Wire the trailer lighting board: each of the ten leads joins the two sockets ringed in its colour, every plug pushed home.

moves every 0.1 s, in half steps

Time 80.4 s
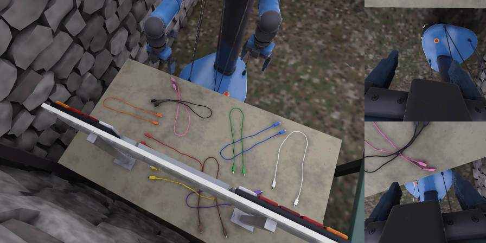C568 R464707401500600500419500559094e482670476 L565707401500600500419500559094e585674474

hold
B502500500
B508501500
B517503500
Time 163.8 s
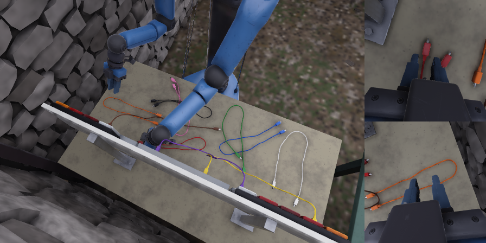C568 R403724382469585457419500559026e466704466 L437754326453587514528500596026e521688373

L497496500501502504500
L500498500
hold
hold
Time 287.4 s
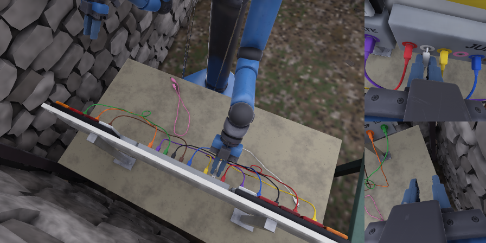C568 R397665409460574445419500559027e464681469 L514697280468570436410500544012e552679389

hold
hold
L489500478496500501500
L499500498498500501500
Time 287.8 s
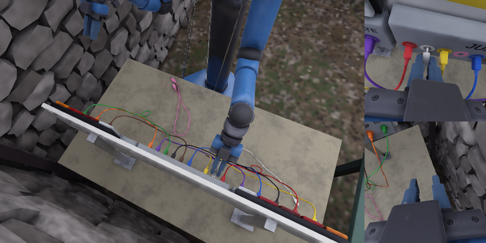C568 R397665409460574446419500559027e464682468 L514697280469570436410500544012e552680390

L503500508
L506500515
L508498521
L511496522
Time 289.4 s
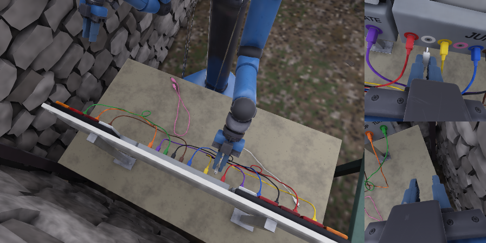C568 R396666407460574446419500559027e463681468 L516696284468569435410500544012e554681395

L497500495
L495500489
L494500485
L494500485
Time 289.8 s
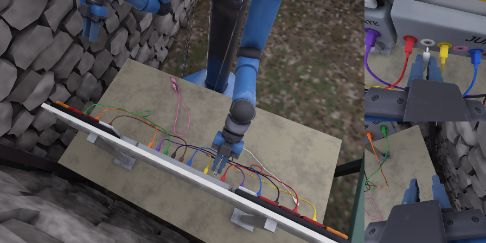C568 R396666407460574446419500559027e463681468 L515697282468569435410500544012e554680393

L492498486
L494498487
L494498487
L494500485
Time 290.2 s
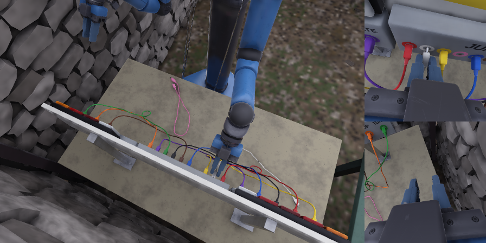C568 R396666407460574446419500559027e463681468 L514697280468570436410500544012e553680391

L493500483
hold
hold
L492500481496500501500
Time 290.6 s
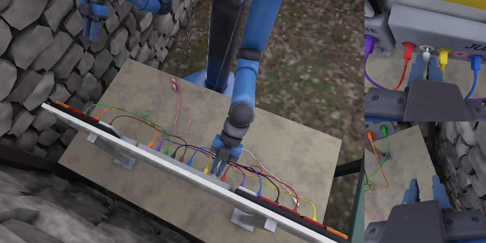C568 R396665408460574446419500559027e464681469 L514697280468570436410500544012e553680390

L491500477
L490500475
hold
hold
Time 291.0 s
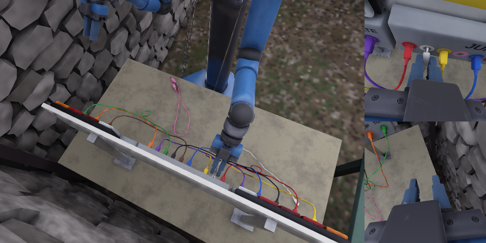C568 R396665408460574446419500559027e464681468 L514697280468570436410500544012e553680390

L495500489
L500500500498500501500
L504500509500500500500
L507500517
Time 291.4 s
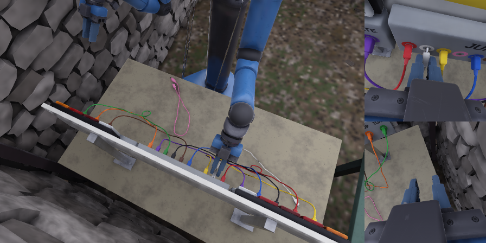C568 R396666406460574446419500559027e463681468 L514697280468570436410500544012e553680392

L511498522
L512496521
hold
L501500502
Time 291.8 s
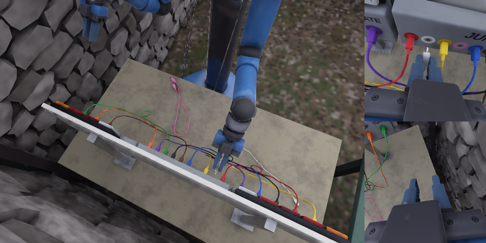C568 R396666407460574446419500559027e463681468 L516696284468569435410500544012e554681395

hold
hold
hold
hold
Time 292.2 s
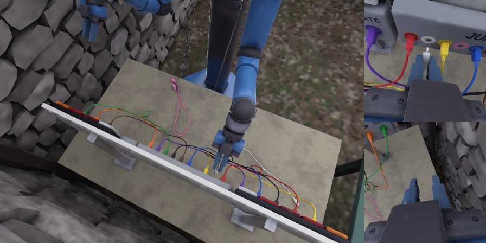C568 R396666407460574446419500559027e463681468 L516697283468570435410500544012e554681395

L498498497
L495500489
L492500486
L493500483
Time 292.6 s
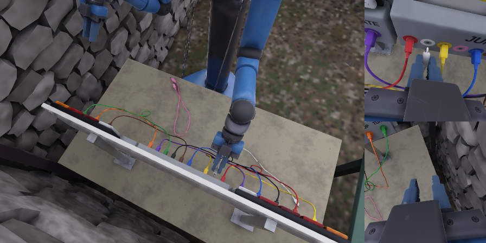C568 R396666407460574446419500559027e464681468 L515697282468569435410500544012e554680393

L494500485
L494498487
L494498487
L491498484497500502500
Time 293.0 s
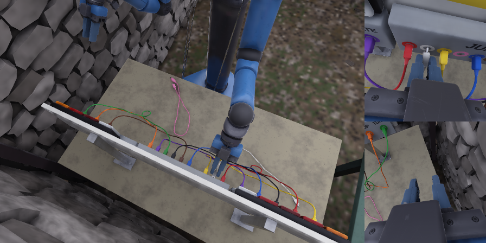C568 R396666407460574446419500559027e463681468 L514697280469570436410500544012e553680390

L493498483
hold
hold
L491498480
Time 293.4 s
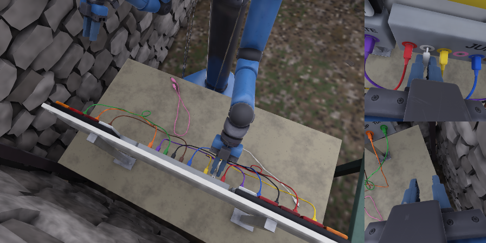C568 R396665408460574446419500559027e464681468 L514697280468570436410500544012e553680390

L488498476496500501500
hold
hold
hold
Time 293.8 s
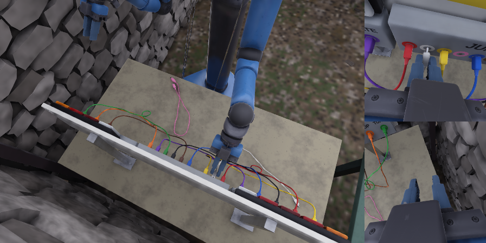C568 R396665408460574446419500559027e464681468 L514697280468570436410500544012e553680390

L495498489
L500498500498500501500
L504498509
L507498517
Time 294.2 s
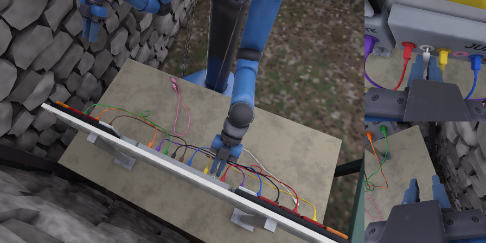C568 R395666407460574446419500559027e463681468 L514697280468569436410500544012e553680392

L511498522
L511498522
L506498513
hold
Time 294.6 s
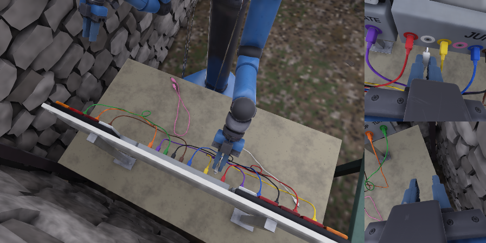C568 R396666407460574446419500559027e463681468 L516696284468569435410500544012e554681395

hold
hold
hold
hold
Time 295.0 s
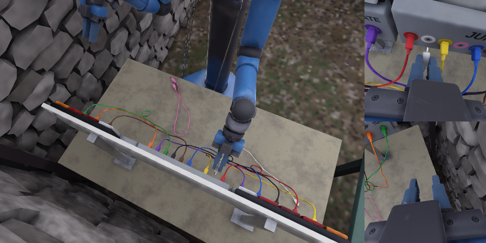C568 R396666407460574446419500559027e463681468 L516697284468569435410500544012e554681395

L500498500511500495500
L500496500524500488500
L500496497527500486500
L499498496527500486500
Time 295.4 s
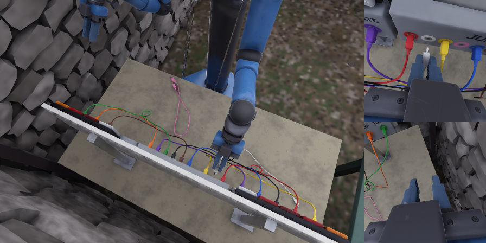C568 R396666407460574446419500559027e464681468 L516696284473579445410500544012e552679387

L499496498528500485500
L500494500527500486500
L501494502528500488500
L501494502528500488500
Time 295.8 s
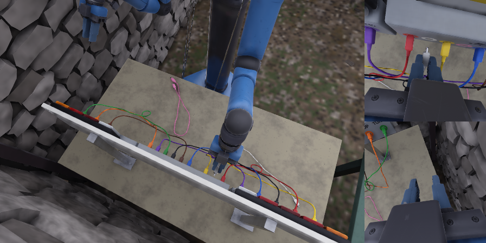C568 R396666407460574446419500559027e463681468 L516696283482591463410500544012e548674375

L500494500527500486500
L500494500525500487500
L500496500516500491500
hold
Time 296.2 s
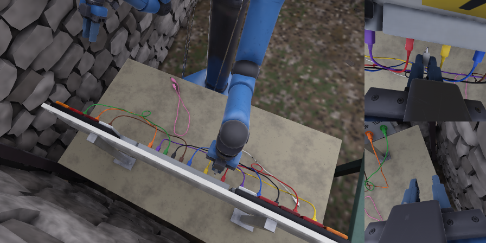C568 R396666407460574446419500559027e464681468 L516695283490597480410500544012e544669365

hold
hold
hold
hold
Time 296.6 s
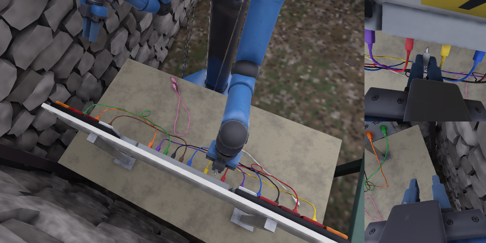C568 R396666407460574446419500559027e463681468 L516694284490597480410500544012e544669365

L498500497
L497500492
L495500489
L494500487
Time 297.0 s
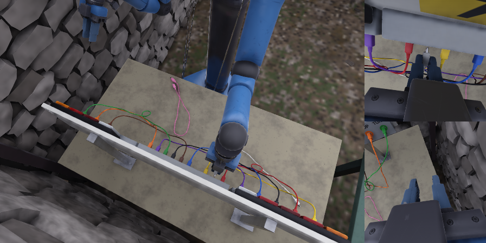C568 R396666407460574446419500559027e463681468 L516695282490597480410500544012e543668364

L492498486
L492498486
L492500486
L494500487498500501500
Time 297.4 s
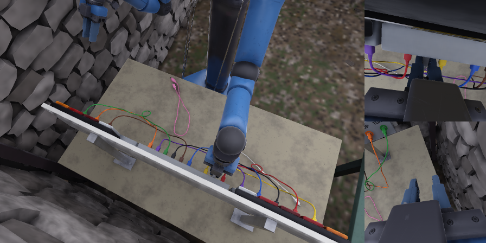C568 R396666407460574446419500559027e463681468 L514695279491598480410500544012e542667362

L495500489
hold
hold
hold
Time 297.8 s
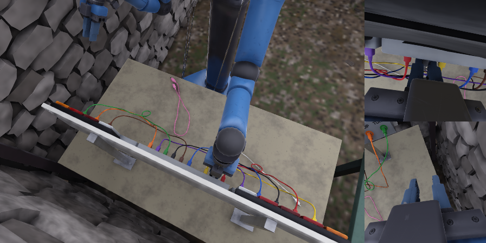C568 R396666407460574446419500559027e464681468 L514695279490597480410500544012e542666361

hold
hold
L497500492
L495500489497500502500
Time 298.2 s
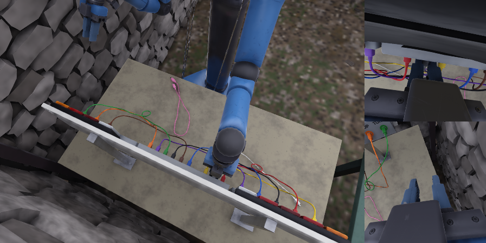C568 R396666407460574446419500559027e463681468 L514695278490597480410500544012e542666361

L492500486
L491502484
L489502478494500502500
L489502474
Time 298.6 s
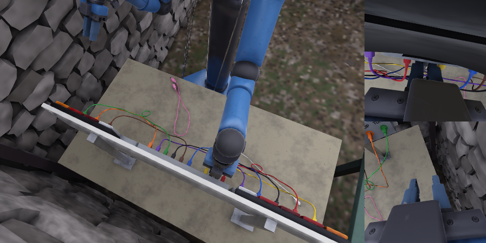C568 R396665408460574446419500559027e464681468 L513695278490597480410500544012e542666360

hold
hold
hold
hold
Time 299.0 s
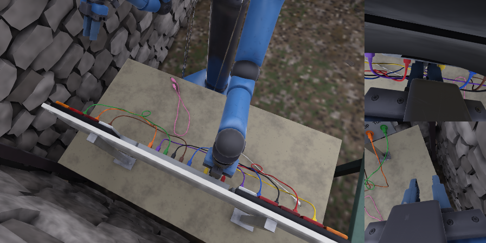C568 R396665408460574446419500559027e464681469 L513695278490597480410500544012e542665360

hold
hold
hold
hold
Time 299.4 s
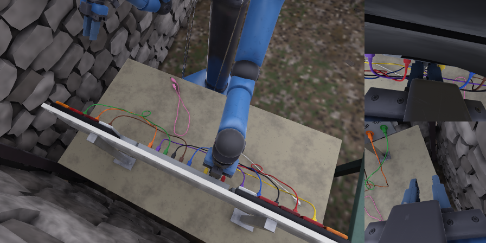C568 R396665408460574446419500559027e464681468 L513695278490598480410500544012e542665360

hold
hold
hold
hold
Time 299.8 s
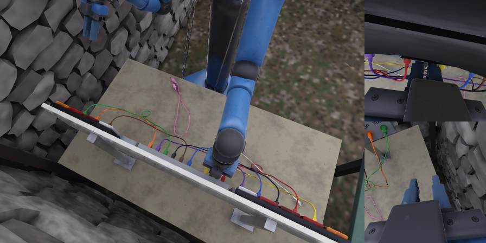C568 R396665408460574446419500559027e463681468 L513695278490598480410500544012e542665360

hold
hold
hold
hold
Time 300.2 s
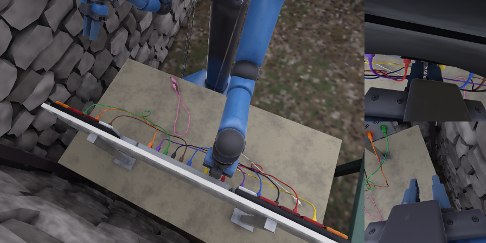C568 R396665408460574446419500559027e463681468 L513695278490598480410500544012e542665360

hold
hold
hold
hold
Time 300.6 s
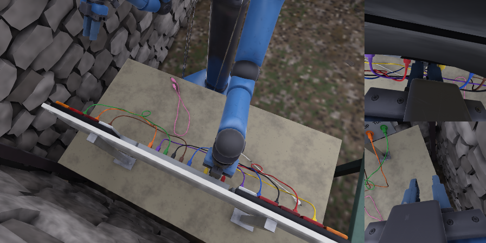C568 R396665408460574446419500559027e464681468 L513695278490598480410500544012e542665360

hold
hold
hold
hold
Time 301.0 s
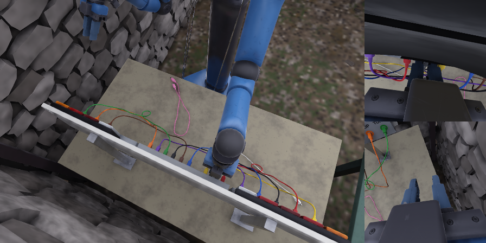C568 R396665408460574446419500559027e464681468 L513695278490598480410500544012e542665360

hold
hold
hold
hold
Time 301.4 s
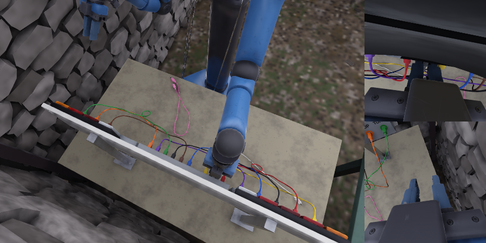C568 R396665408460574446419500559027e464681468 L513695278490598480410500544012e542665360

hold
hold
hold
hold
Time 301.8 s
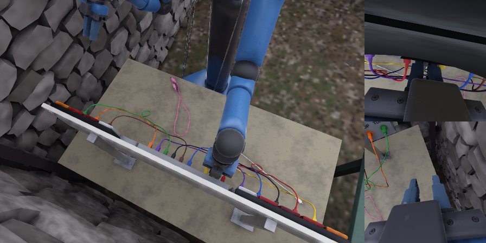C568 R396665408460574446419500559027e463681468 L513695278490598480410500544012e542665360

L491500484497500502500
L495498493498500501500
L500498500
L500498503
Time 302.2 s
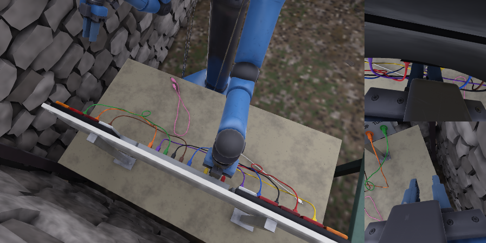C568 R396666407460574446419500559027e463682468 L513695278490598480410500544012e542666361

L498498501
L496498498500500500510
L498498497500500500507
hold
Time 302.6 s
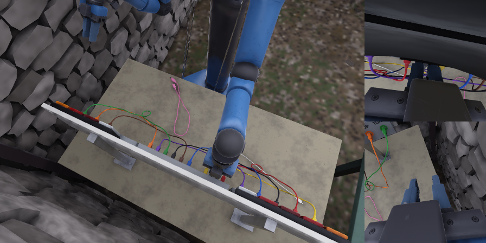C568 R396666407460574446419500559027e463681468 L513695278491598480410500544012e542666360

hold
hold
hold
L501498502
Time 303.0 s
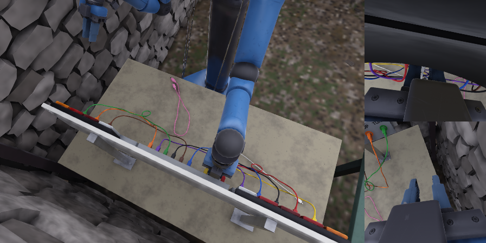C568 R396666407460574446419500559027e463681468 L513694278490597480410500544019e542666360

L502486503
L504470509498500501507
L511448522495502503500
L519432538489506508500
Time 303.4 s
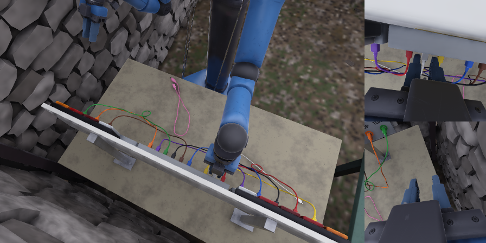C568 R396666407460574446419500559027e463681468 L514688280489597478410500544019e543666361

L527424545475512517500
L532424546465516523500
L532424546458516524500
L530430543458516524500
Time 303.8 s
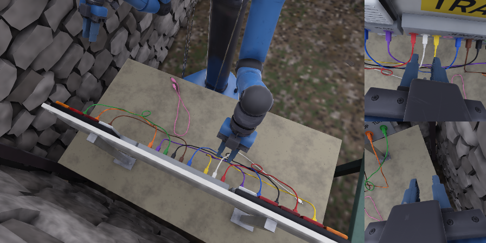C568 R396666407460574446419500559027e463681468 L521671290472586458416499554026e550674373

L522448531468512520500
L514468520479508512500
L506484508
hold
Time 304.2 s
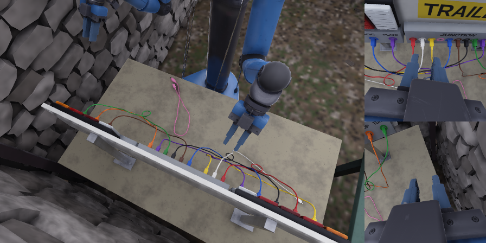C568 R396666407460574446419500559027e463681468 L524663295461574446419500559026e554677381

hold
hold
hold
hold
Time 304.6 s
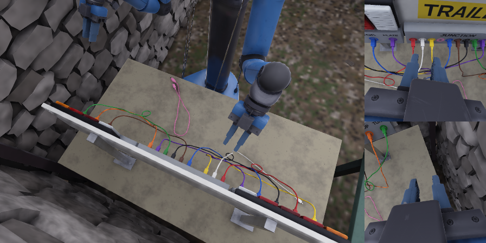C568 R396666407460574446419500559027e463681468 L524663295461575446419500559026e554677381

L500500500
L500502500
hold
hold
hold
